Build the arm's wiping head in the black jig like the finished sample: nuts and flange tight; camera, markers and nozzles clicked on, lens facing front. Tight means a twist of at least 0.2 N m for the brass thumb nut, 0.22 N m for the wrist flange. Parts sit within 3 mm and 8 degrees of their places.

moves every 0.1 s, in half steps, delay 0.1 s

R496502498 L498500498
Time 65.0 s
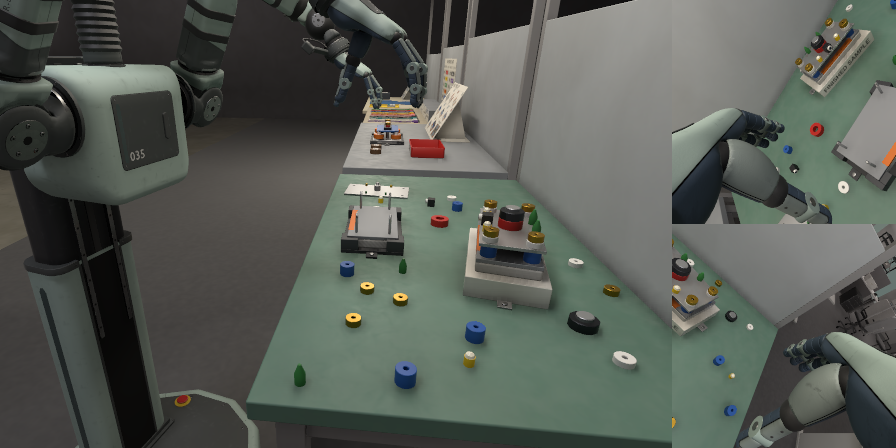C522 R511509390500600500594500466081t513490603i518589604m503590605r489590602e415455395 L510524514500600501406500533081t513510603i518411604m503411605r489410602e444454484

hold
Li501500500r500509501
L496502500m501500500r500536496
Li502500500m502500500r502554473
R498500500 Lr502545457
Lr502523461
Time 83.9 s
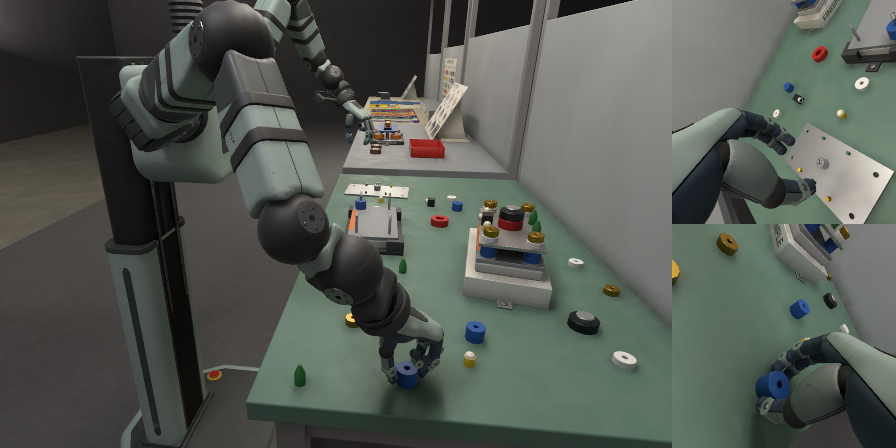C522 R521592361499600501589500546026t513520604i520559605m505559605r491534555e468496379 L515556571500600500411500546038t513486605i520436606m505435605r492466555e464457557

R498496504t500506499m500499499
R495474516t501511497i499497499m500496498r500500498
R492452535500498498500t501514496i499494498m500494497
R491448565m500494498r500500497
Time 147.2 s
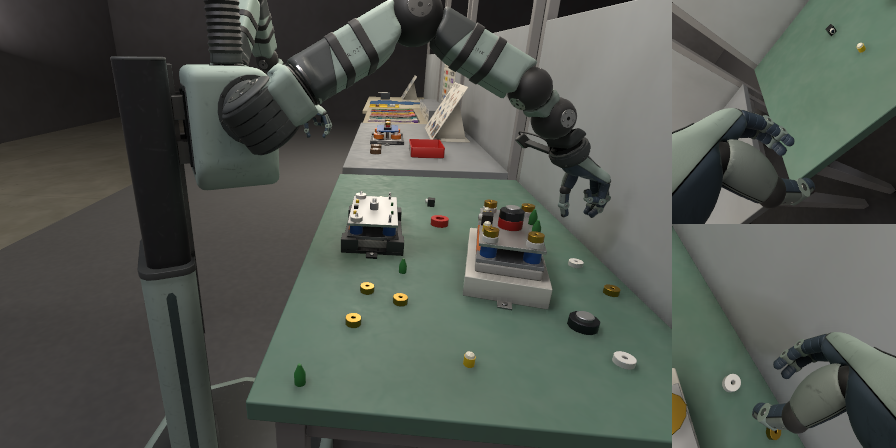C522 R616568442500600500599500510039t512514604i520565605m505565605r492534555e529483442 L482556595500600500400500498037t512485605i520436605m505436605r492466555e441456559

R519590507500524498500 L496500496500500500500
R508578503500524498500
R504558502500524498500
R500534500500518498500
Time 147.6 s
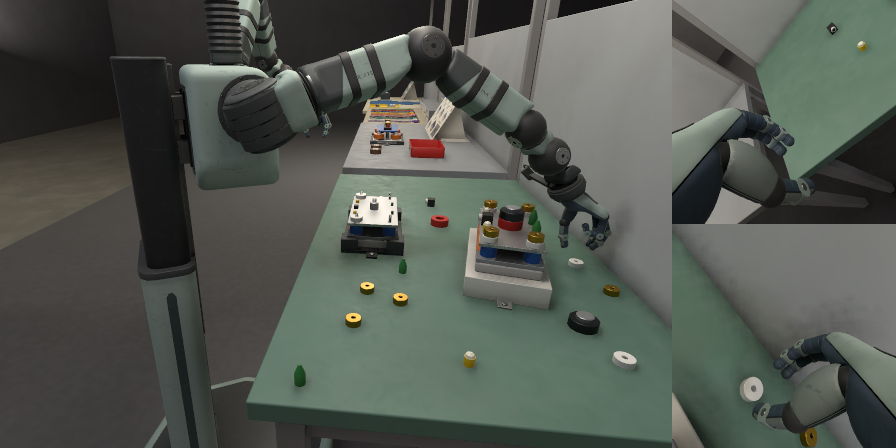C522 R620585444500600500600500493039t512514604i520565605m505565605r492534555e535498445 L482556595500600500400500497037t512485605i520436605m505436605r492466555e441456559

R498514500
hold
hold
hold
hold
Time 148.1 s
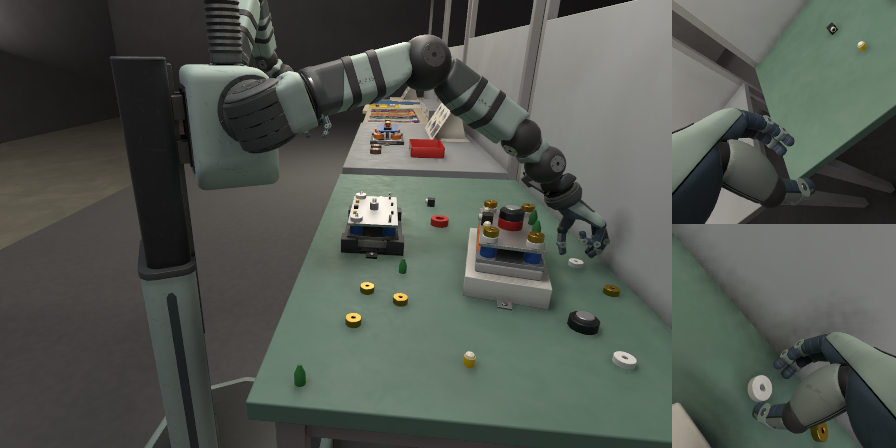C522 R621588444501600500599499487039t512514604i520565605m505565605r492534555e536501447 L482556595500600500400500497037t512485605i520436605m505436605r492466555e441456559

hold
R500500496
hold
hold
R498502498
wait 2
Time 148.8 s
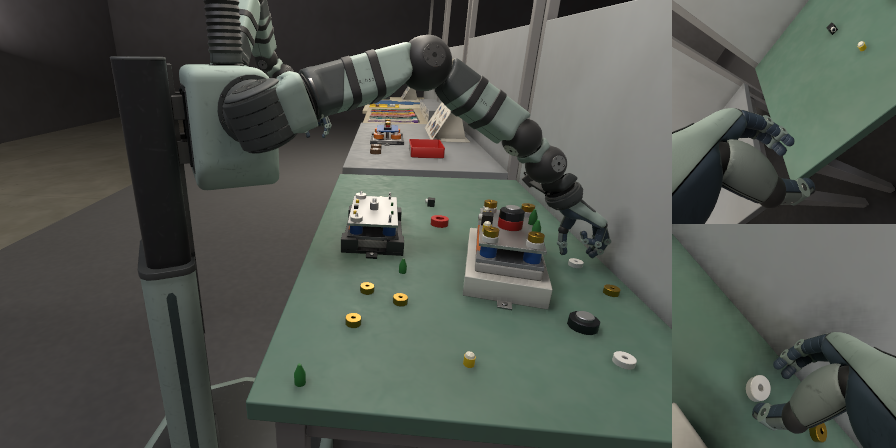C522 R621588444501600500599499487039t512514604i520565605m505565605r492534555e536501447 L482556595500600500400500497037t512485605i520436605m505436605r492466555e441456559

R500508500
R502516500
R502522500
R500524500t500502500i500498500m500498500
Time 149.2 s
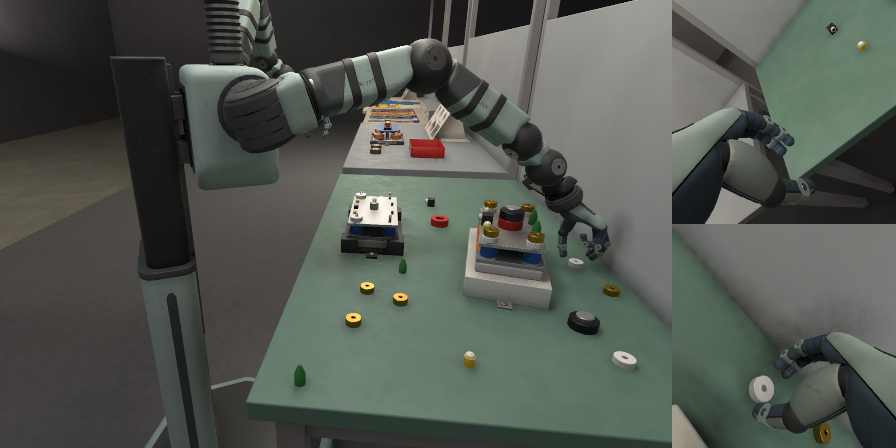C522 R621590444501600500599499487039t512514604i520565605m505565605r492534555e536503447 L482556595500600500400500497037t512485605i520436605m505436605r492466555e441456559

R498518500t500506500i500494500m500495500
R498512500t500509500i500491500m500491500
Rt500505500i500495500m500495500
Rt500504500i500495500m500495500
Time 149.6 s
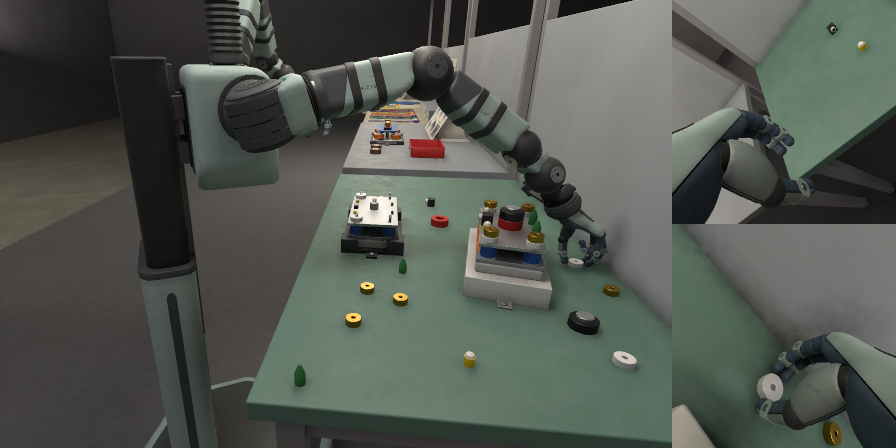C522 R621593444501600500599499487026t512520604i520559605m505559605r492534555e537505447 L482556595500600500400500497037t512485605i520436605m505436605r492466555e441456559

Rt500503500i500496500m500497500
Ri500498499m500498499
Rt501507498i499497499m500497499r500500498
Rt501511497i499496499m500495498
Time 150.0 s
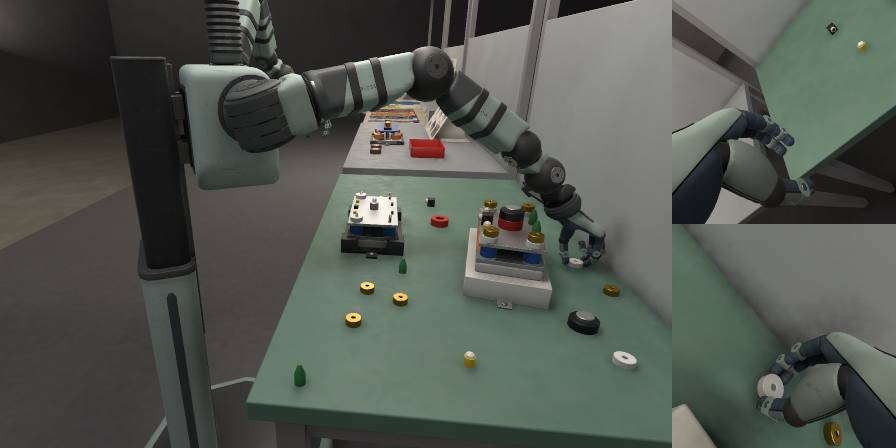C522 R621593444501600500599499487023t512521605i520556605m505557605r492534555e537506447 L482556595500600500400500497037t512485605i520436605m505436605r492466555e441456559

R498494498500498500500r500500497
R498464498500494500500i499494498m500494498
R496430500500488500500i499494498r500500498
R490406507500482500500r500500498
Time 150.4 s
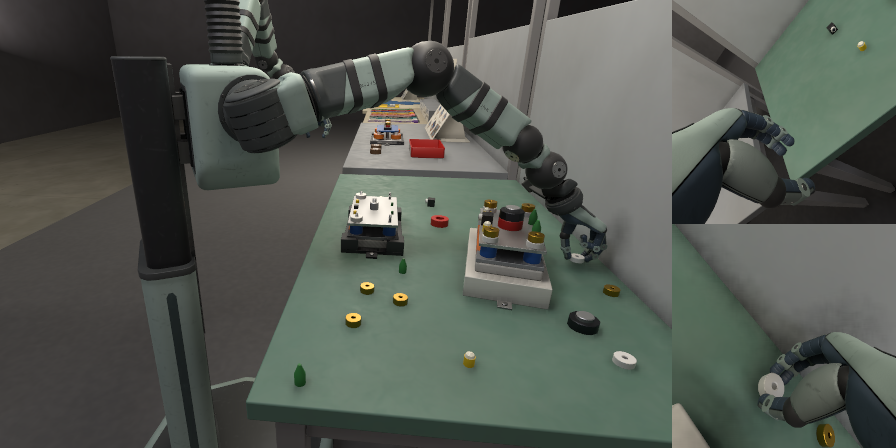C522 R621588444501600500599499490020t513523604i520555605m505556605r492534552e536503446 L482556595500600500400500497037t512485605i520436605m505436605r492466555e441456559

R483400513500480500500r500500498
R474402528500478500500
R461414541500476500500t500510497i500495499r500500498
R448434556500476500500
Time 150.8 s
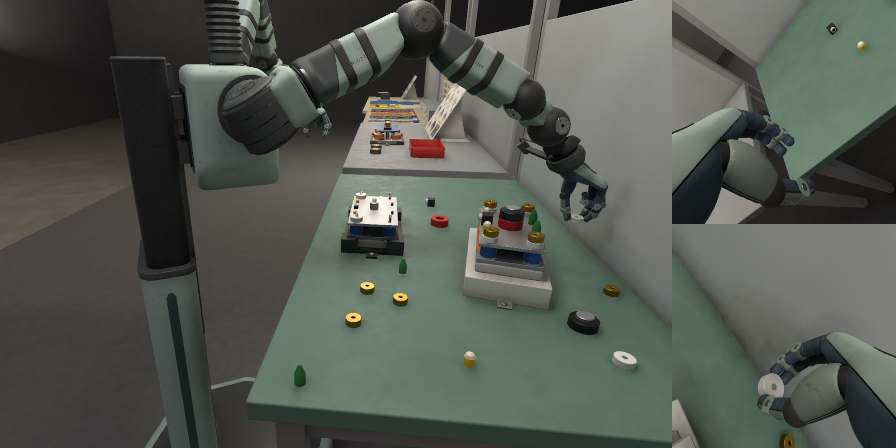C522 R617568449501600500600499505020t513522604i520555605m505556605r492534550e531488446 L482556595500600500400500497037t512485605i520436605m505436605r492466555e441456559

R437456569500478502500
R429478575500478502500t501510498r500501498
R425494577500476500500
R425504575500476500500e455480545
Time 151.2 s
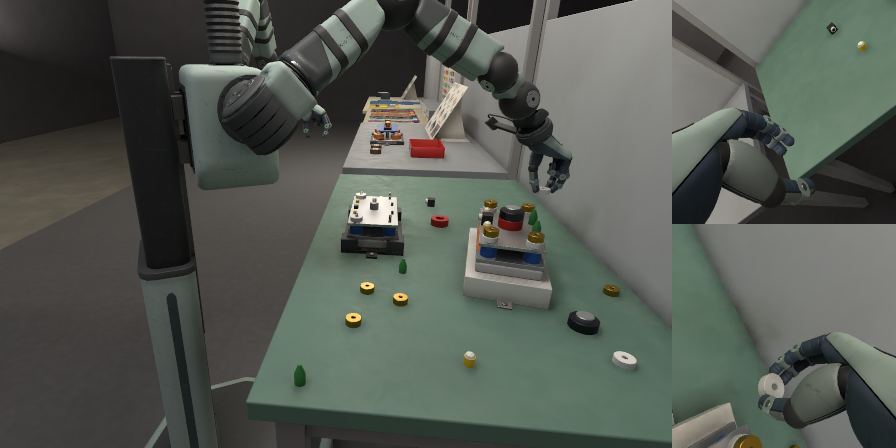C522 R604560463501600500598500521020t512522604i520555605m506556605r492534548e521477452 L482556595500600500400500497037t512485605i520436605m505436605r492466555e441456559

R423508574500478502500e458478533
R419510568500478502500r500501499e464470507
R414508562502478500500e468468494
R410510556502476500500e467470492
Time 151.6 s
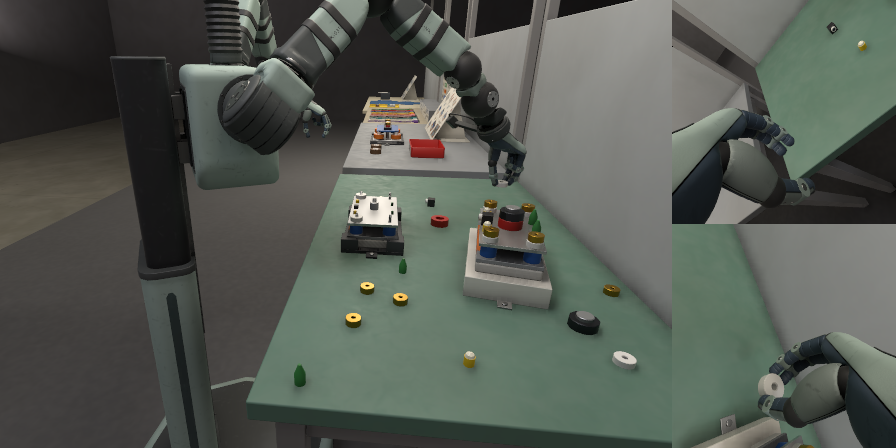C522 R588561479501600499593500537020t512522604i520555605m506556605r492535547e512471458 L482556595500600500400500497037t512485605i520436605m505436605r492466555e441456559

R405510553500476500500e471472488
R403510547500476500500e469474490
R403508541500478502500e471476488
R400508537500478502500e471476490
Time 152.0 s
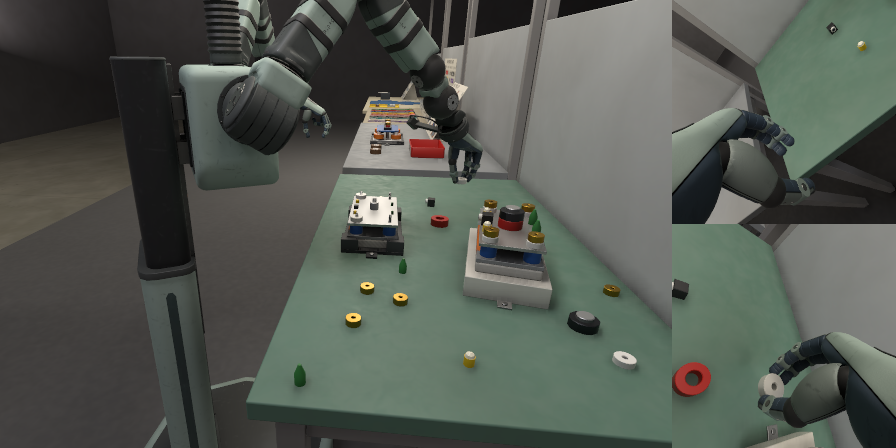C522 R569563491501600500585499553020t512522604i520555605m506556605r491536547e505465456 L482556595500600500400500497037t512485605i520436605m505436605r492466555e441456559

R398510533500478502500e477478486
R396512529500476500500e477482490
R398512527500476500500e483486489
R405514525500476500500e489492491
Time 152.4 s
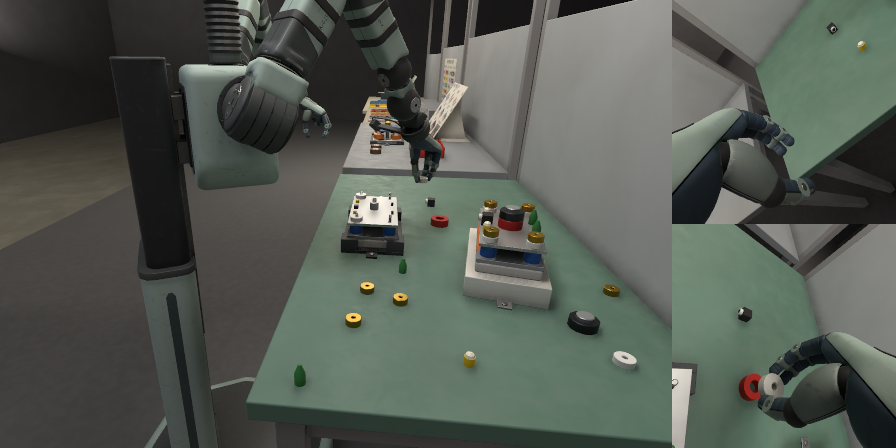C522 R548564498501600500575500566020t512522604i520555605m506556605r491536547e499460454 L482556595500600500400500497037t512485605i520436605m505436605r492466555e441456559

R417518522500478502500t502511497e503498490
R443522516500478502500e521506486
R467522508502480502500e529510490
R486516501502486500500e518508495
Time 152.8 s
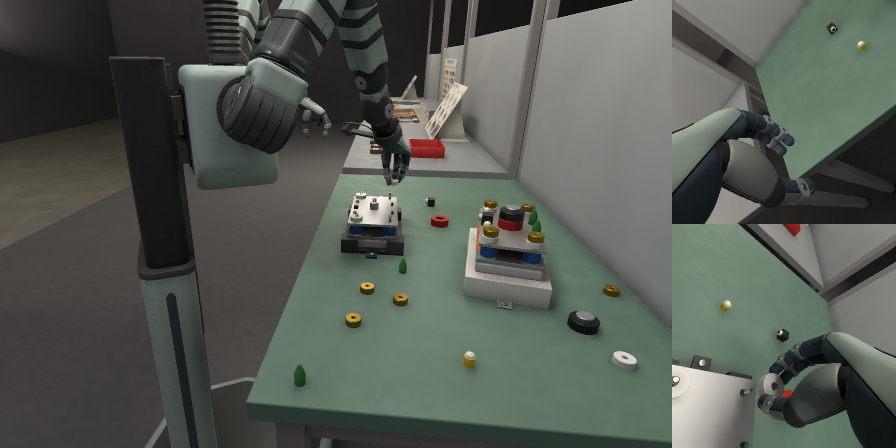C522 R533568503500600500563500577020t513523604i521555605m506556605r491536547e499460452 L482556595500600500400500497037t512485605i520436605m505436605r492466555e441456559

Re506502498
hold
R498500498
R498502498
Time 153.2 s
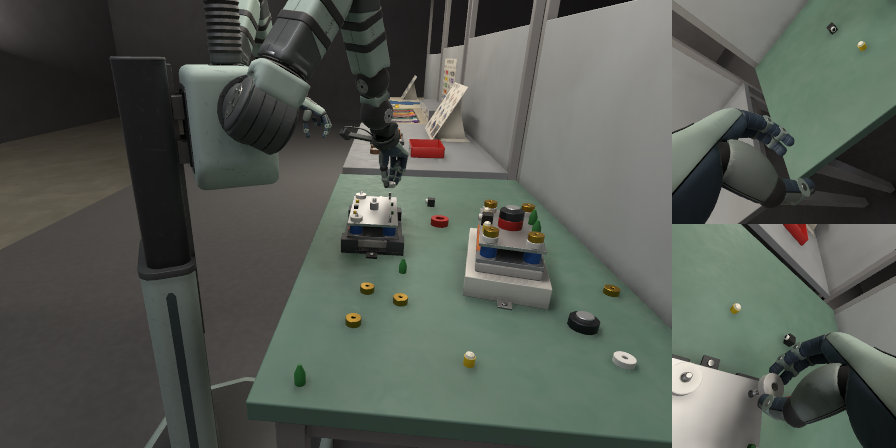C522 R532569503501600500560499580020t513523604i521555605m506556605r491536547e502461452 L482556595500600500400500497037t512485605i520436605m505436605r492466555e441456559

R500510496
R500516496
R500516496
R498514496
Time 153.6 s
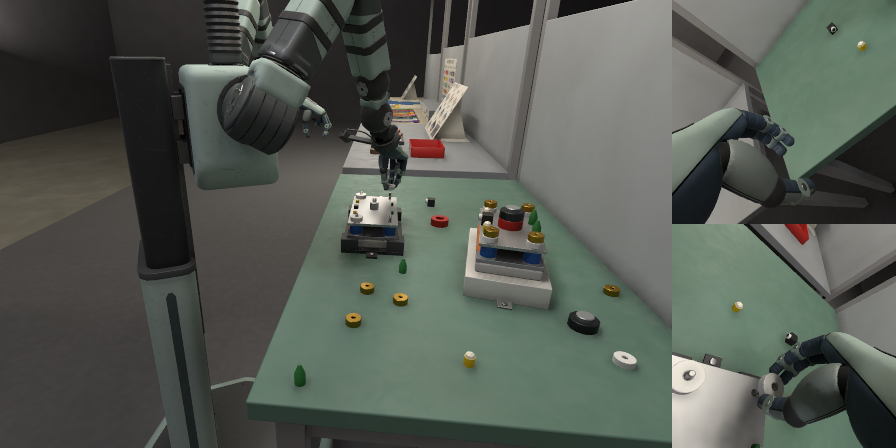C522 R532571503501600500560499580020t513523604i521555605m506556605r491536547e503462453 L482556595500600500400500497037t512485605i520436605m505436605r492466555e441456559

R498516498
R498518498
R500514498
R498508496
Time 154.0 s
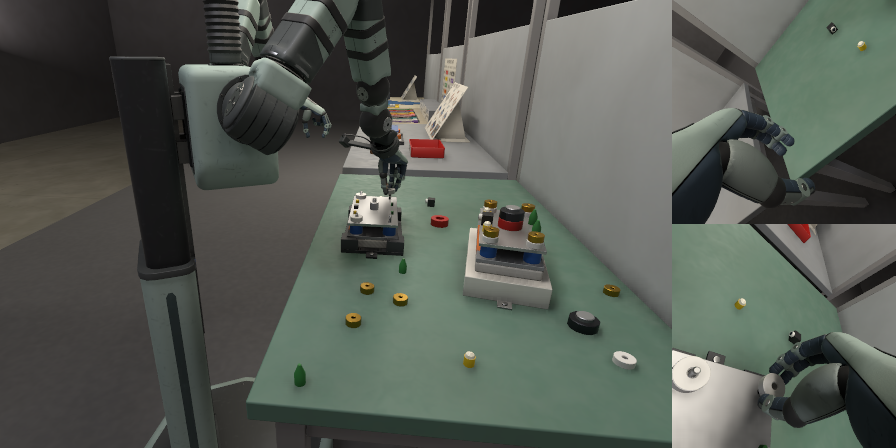C522 R532574503501600500560499580020t513523604i521555605m506556605r491536547e504464454 L482556595500600500400500497037t512485605i520436605m505436605r492466555e441456559

hold
R498500498500500500500
hold
hold
R498508496
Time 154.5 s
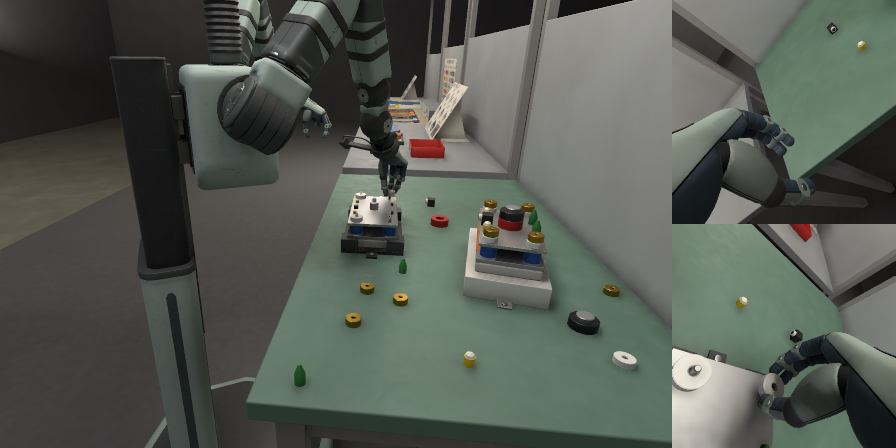C522 R532574503501600500560500580020t513523604i521555605m506556605r491536547e505464455 L482556595500600500400500497037t512485605i520436605m505436605r492466555e441456559

R498516496t501508498i499496499m500496499
R498516498t500503500i500499500m500499500
R498510498t500499500i500501500m500501500
hold
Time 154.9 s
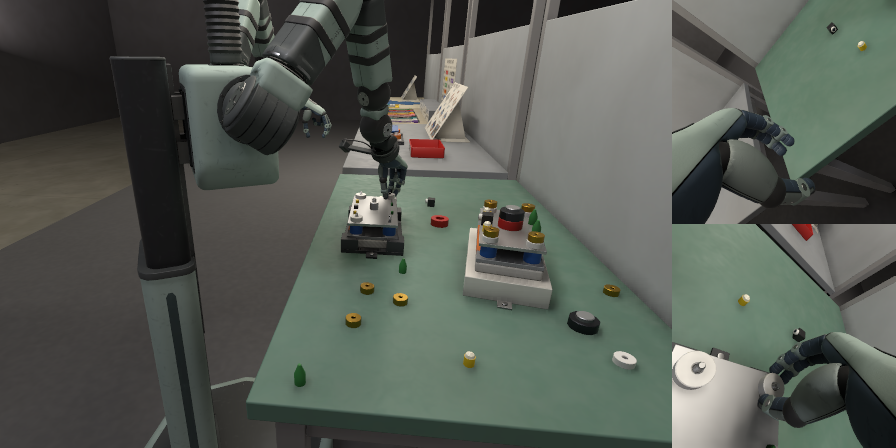C522 R532577503500600500560500580021t512522604i521556605m506557605r491536547e506465456 L482556595500600500400500497037t512485605i520436605m505436605r492466555e441456559

R498502496t500499500i500501500
Ri500501500m500501500
Rt500497500i500503500m500503500
R500502498t500494500i500507500m500507500r500499503
